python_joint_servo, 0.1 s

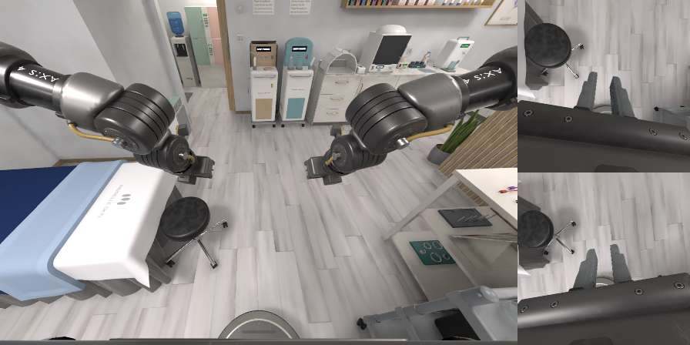R joints 121 27 -113 134 -70 -18 7, 502 -172 310, 52 7 -85, 14 -99 0, 21. L joints 121 26 -114 134 -68 -18 7, 505 171 309, 53 -7 -85, -14 -99 0, 21. Torso joints 854. Base. Head 0 45. Camera 130 1 692, 71 0 -71, 0 -100 0
right.servo_j([2.104, 0.469, -1.964, 2.343, -1.214, -0.307, 0.123])
right.gripper.move(0.021)
left.servo_j([2.118, 0.452, -1.990, 2.333, -1.188, -0.313, 0.126])
left.gripper.move(0.021)
torso.move(0.854)
base.move(0.000, 0.000, 0.000)
head.move(0.001, 0.787)

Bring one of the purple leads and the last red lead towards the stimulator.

right.servo_j([2.104, 0.471, -1.965, 2.344, -1.213, -0.308, 0.122])
left.servo_j([2.118, 0.449, -1.990, 2.333, -1.189, -0.312, 0.130])
base.move(0.062, -0.003, -0.087)
head.move(0.002, 0.786)
